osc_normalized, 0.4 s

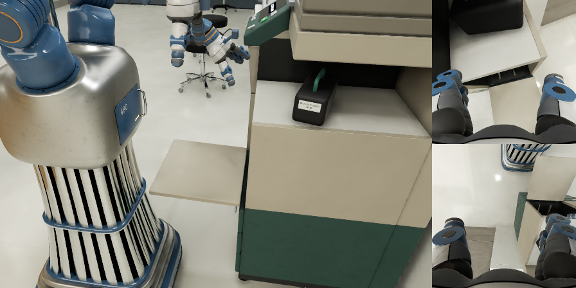R 408 -191 1137, 0 0 -100, 0 100 0, 115, tips 0 -72 116, 15 70 117, -15 70 117. L 483 172 966, 66 5 -75, -17 -96 -22, 115, tips 0 72 116, 15 -71 117, -15 -71 117. Camera 565 -841 1330, -12 83 -54, 99 15 1

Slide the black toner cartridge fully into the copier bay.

[-0.263, -0.520, 0.129, 0.000, 0.000, 0.000, -1.00, 0.000, 0.000, 0.000, 0.000, 0.000, 0.000, 0.000, 0.000, 0.000, 0.487, -0.533, -0.082, 0.157, -0.338, -0.024, -1.00, 0.000, 0.000, 0.000, 0.000, 0.000, 0.000, 0.000, 0.000, 0.000]
